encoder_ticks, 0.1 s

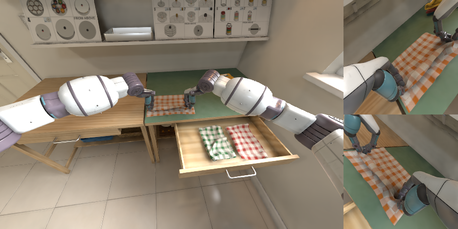R joints 88 49 -60 101 54 -68 29, 791 -218 806, -9 -3 -100, 95 30 -9, 0, tips 21 51 151, 30 71 153, 6 71 153. L joints 108 36 -87 96 55 -62 48, 816 47 808, -8 2 -100, -94 32 8, 0, tips 21 -50 151, 30 -69 154, 6 -68 152. Torso joints 372. Base. Head -9 46. Camera 235 -12 1323, 69 -10 -72, -15 -99 0
3045,2610,1362,3200,2666,1272,2383,0,21,51,151,30,71,153,6,71,153,3276,2457,1055,3140,2672,1339,2598,0,21,-50,151,30,-69,154,6,-68,152,372,0,0,2048,1950,2569

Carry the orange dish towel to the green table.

3044,2613,1362,3203,2667,1272,2383,0,23,60,148,30,63,151,6,69,152,3275,2458,1056,3142,2673,1337,2598,0,23,-60,147,30,-61,151,6,-69,153,372,0,0,2048,1949,2569
